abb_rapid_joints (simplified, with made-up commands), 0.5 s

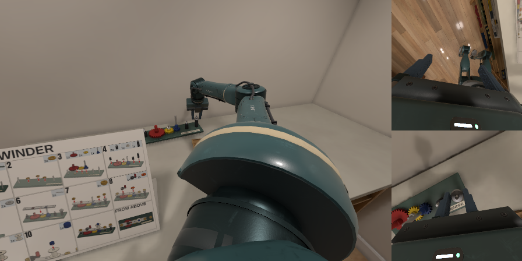R joints 75 86 -83 55 -95 67 32, 371 -762 79, 16 -26 -95, -87 -50 -1, 30. L joints -3 124 33 118 -46 96 -138, 306 294 338, 0 0 -100, 0 -100 0, 110. Torso joints 346. Base. Head -66 34. Camera 66 -80 492, 34 -75 -56, -91 -41 0
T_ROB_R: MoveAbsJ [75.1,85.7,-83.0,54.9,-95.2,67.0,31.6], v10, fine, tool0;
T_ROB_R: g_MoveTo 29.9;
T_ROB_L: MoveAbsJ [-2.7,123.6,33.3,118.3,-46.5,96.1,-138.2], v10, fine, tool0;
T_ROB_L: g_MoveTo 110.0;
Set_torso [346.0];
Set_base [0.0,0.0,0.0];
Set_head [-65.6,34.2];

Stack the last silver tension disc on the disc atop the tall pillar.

T_ROB_R: MoveAbsJ [75.9,86.1,-82.4,55.3,-96.0,68.2,31.5], v20, fine, tool0;
T_ROB_R: g_MoveTo 44.9;
